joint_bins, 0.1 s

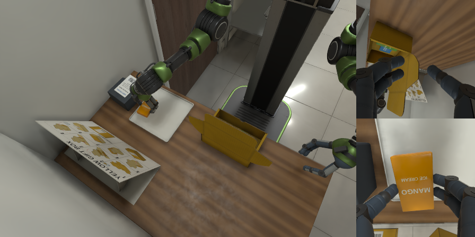R joints 10 22 71 -39 -83 -103, 604 -385 82, 1 0 -100, -7 100 0, 51, tips 0 -34 145, 12 33 147, -12 33 147. L joints 25 -2 113 31 -66 -163, 537 271 199, 30 -58 -76, 89 46 0, 35, tips 0 27 145, 12 -25 146, -12 -26 147. Torso joints 775. Base. Camera 930 103 979, -34 -32 -88, -55 83 -9

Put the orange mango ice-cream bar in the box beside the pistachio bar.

121 121 143 128 118 129 73 128 128 128 128 128 128 128 128 128 128 128 128 128 128 128 71 128 128 128 128 128 128 128 128 128 128 128 128 128
